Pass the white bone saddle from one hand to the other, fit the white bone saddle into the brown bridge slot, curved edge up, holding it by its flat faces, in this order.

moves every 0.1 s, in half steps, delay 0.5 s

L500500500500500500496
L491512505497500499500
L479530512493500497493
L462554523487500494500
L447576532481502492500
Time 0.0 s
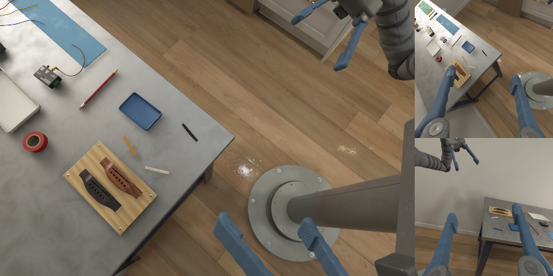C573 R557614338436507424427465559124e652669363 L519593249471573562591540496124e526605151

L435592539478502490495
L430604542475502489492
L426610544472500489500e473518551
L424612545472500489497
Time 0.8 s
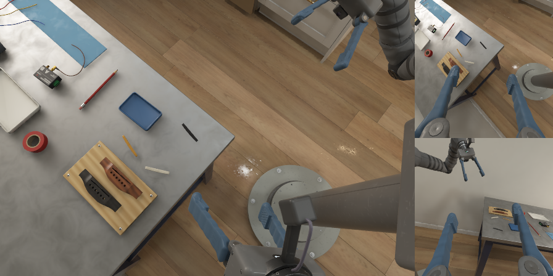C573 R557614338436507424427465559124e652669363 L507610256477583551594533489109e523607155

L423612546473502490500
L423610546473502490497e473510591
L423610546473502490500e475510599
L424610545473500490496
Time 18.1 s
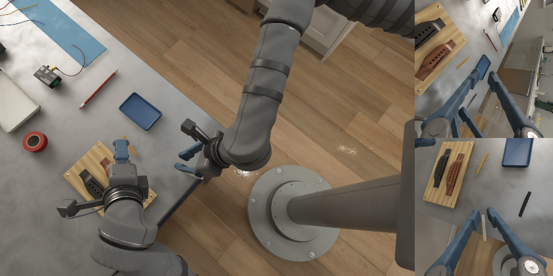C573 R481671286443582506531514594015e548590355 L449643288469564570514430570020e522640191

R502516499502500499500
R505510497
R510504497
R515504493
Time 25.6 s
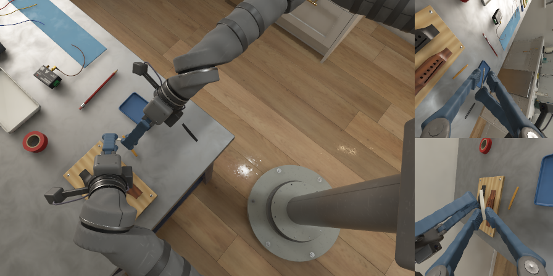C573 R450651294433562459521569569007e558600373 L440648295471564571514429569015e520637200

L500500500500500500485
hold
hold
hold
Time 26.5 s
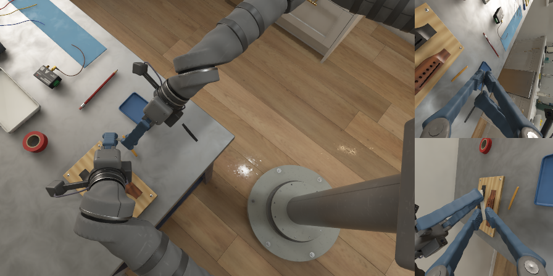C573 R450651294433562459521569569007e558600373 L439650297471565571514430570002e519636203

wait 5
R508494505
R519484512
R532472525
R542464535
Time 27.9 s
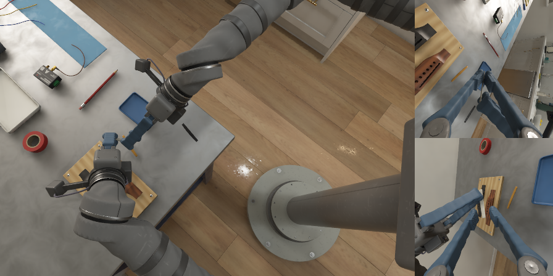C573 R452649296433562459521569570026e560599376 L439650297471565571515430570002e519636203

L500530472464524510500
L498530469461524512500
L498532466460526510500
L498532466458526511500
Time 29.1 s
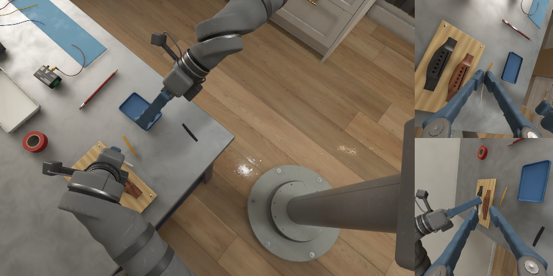C573 R461642306433562459521569569026e568594386 L438661287477587544544469584002e512622203

L499536487484510505500
L499530491490506503500
hold
hold
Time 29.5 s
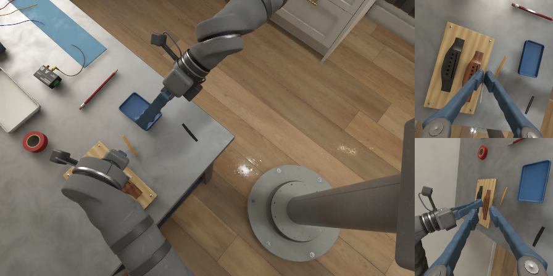C573 R461642305433562459521569569026e568594386 L438666282477593528557489582002e510615204

hold
hold
hold
L499508498
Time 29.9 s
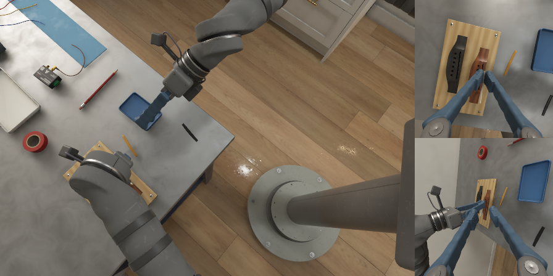C573 R461642305433562459521569569026e568594386 L438671280476595520562499578002e510614205

L498514497
L497516495
L496512498
L497508499
L495504503
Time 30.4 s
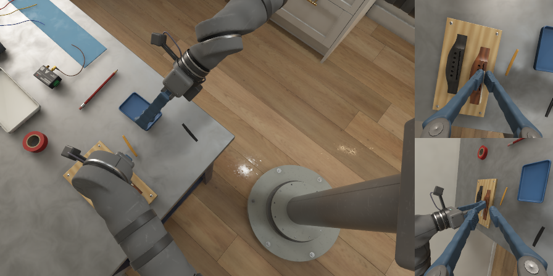C573 R461642305433562459521569569026e568594386 L438673279476595520562500578002e510615205

L495504503
L493502504
L493502504
L491502505
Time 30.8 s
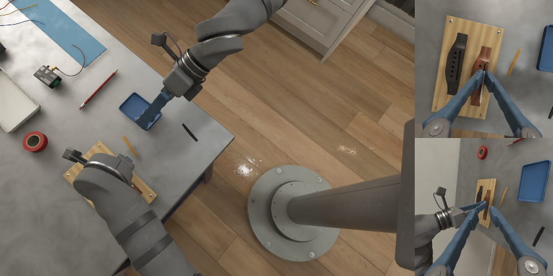C573 R461642305433562459521569569026e568594386 L437675279476595520562500578002e511616205

L491502505
L492502507
L491502505
L494502506
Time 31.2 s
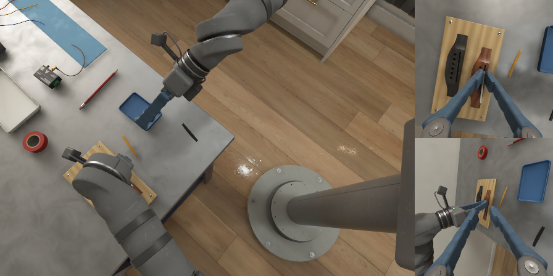C573 R461642306433562459521569569026e568594386 L437675279476595520563500578002e511616206

L494502506501502502500
L494502506502502503500
L494502506504500507500
L494502506504500507500
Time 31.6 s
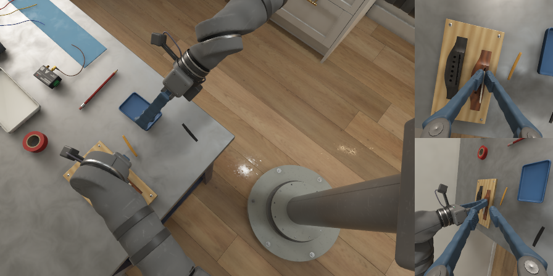C573 R461642305433562459521569569026e568594386 L435676280476595520562500578002e511615209

L498502504504500507500
L498504504506500506500
hold
L498504501
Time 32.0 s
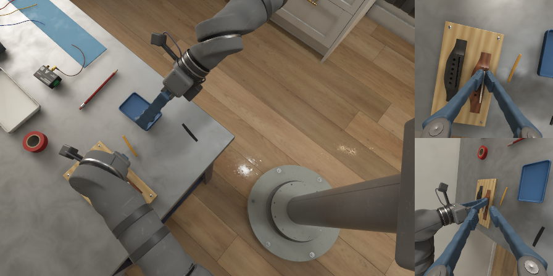C573 R461642305433562459521569569026e568594386 L434676281475595520563500578002e511615210

hold
hold
L498504501503500505500
L498506501507500508500
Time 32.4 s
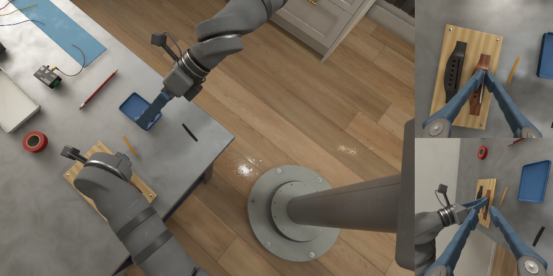C573 R461642305433562459521569569026e568594386 L434676282471593523563500578002e511617208

L498506501509500511500
L498506501509500511510
L498506501507500508504
hold
hold
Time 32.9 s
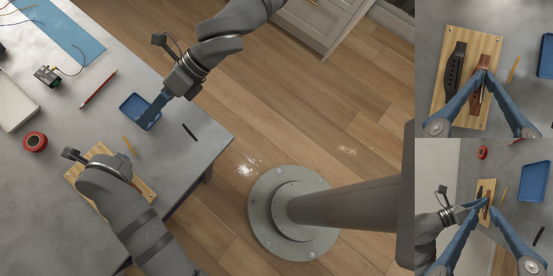C573 R461642306433562459521569569026e568594386 L434676282471593524563500578002e511618206

hold
hold
L499508498
R500500500 L502502496
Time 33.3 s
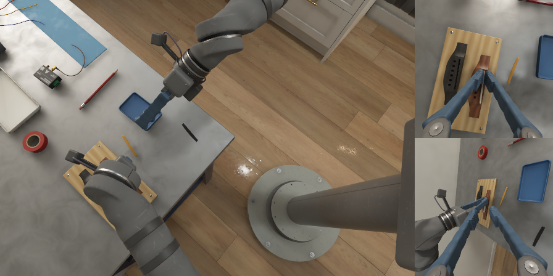C573 R461642305433562459521569569026e568594386 L434676282465590528563500578002e512621202

L506496494
L505494492499500498500
L504492495
hold
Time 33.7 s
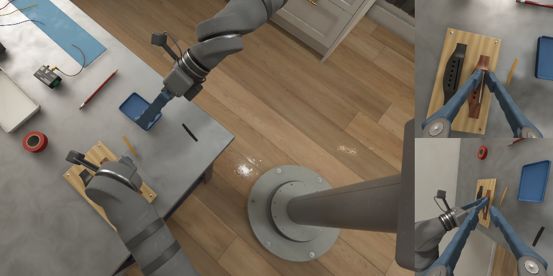C573 R461642306433562459521569569026e568594386 L434675282465589528563500578009e512621201

hold
L500498500
L500498500500500500490
hold
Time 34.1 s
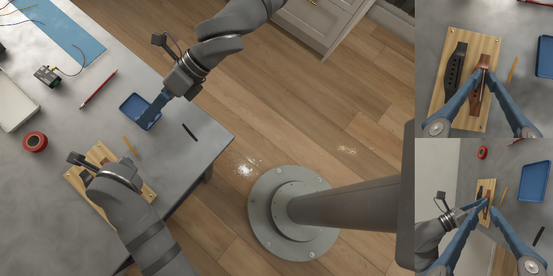C573 R461642305433562459521569569026e568594386 L434675281465589528563500578010e512621200

hold
hold
hold
hold
L500502500
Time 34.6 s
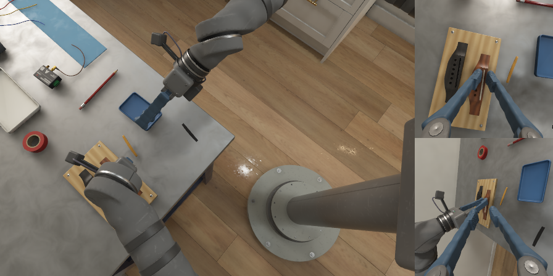C573 R461642306433562459521569569026e568594386 L435674281466590528563500578010e512620200

L500506500
L500510500
L500512500
L500512500
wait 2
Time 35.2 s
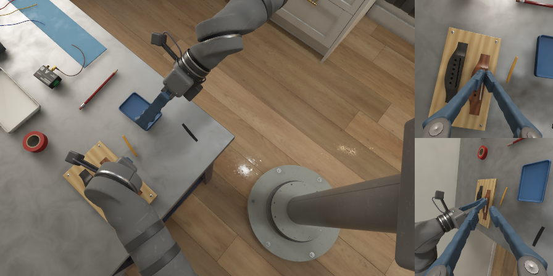C573 R461642306433562459521569569026e568594386 L435674281465590528563500578000e512620200

L500508500
hold
hold
L500492500
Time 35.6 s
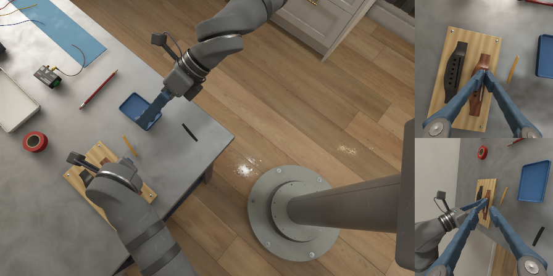C573 R461642306433562459521569569026e568594386 L434675281465590528563500578000e512621200

L500474500500500500524
L505448497
L511426496500500500540
L522420489500500500540
L528420485500500500529
L536430483
L536440483
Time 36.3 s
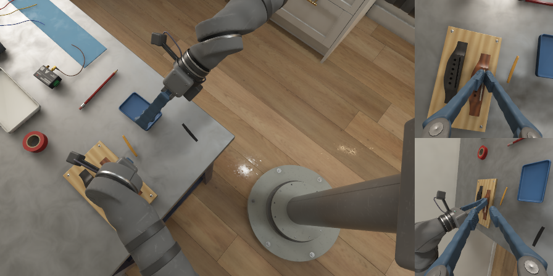C573 R461642306433562459521569569026e568594386 L434675281466590528563500578000e512620200

L533454485
L525466487
L515478491
hold
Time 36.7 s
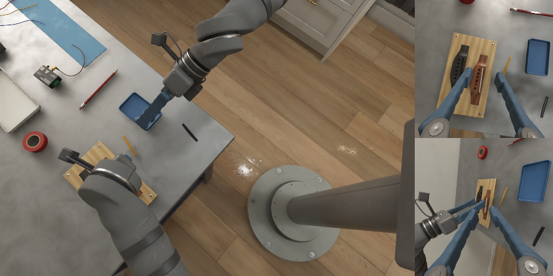C573 R461642306433562459521569569026e568594386 L437663280465589528563500578059e511615196

hold
hold
L500500500
hold
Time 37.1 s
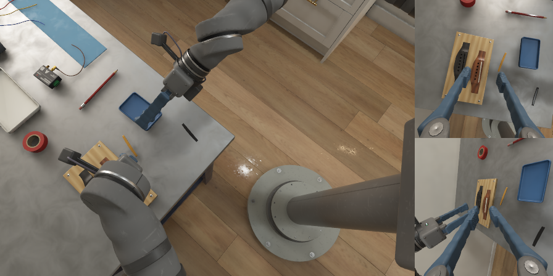C573 R461642306433562459521569569026e568594386 L443654277465589528563500578060e511611190

hold
hold
hold
hold
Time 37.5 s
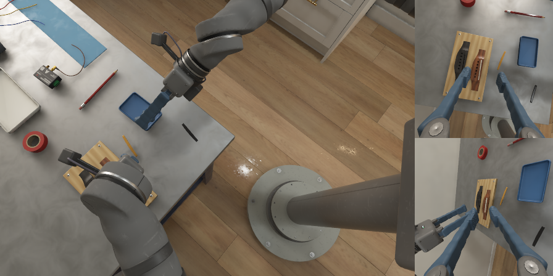C573 R461642306433562459521569569026e568594386 L444653277465589528563500578060e511610189

hold
hold
hold
hold
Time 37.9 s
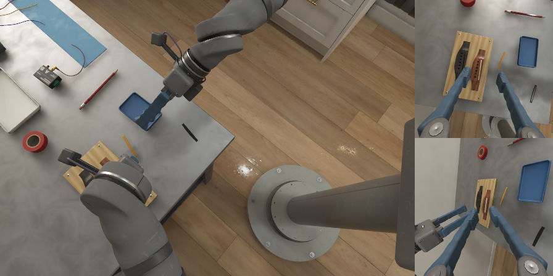C573 R461642306433562459521569569026e568594386 L444653277465589528563500578060e511610189

hold
hold
hold
hold
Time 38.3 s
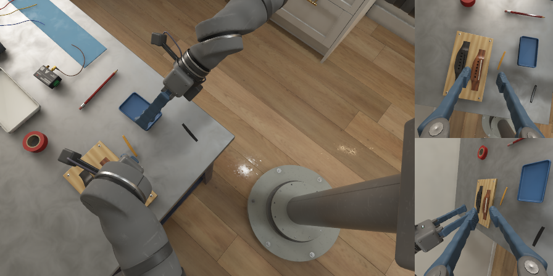C573 R461642306433562459521569569026e568594386 L444653277465589528563500578060e511610189

done
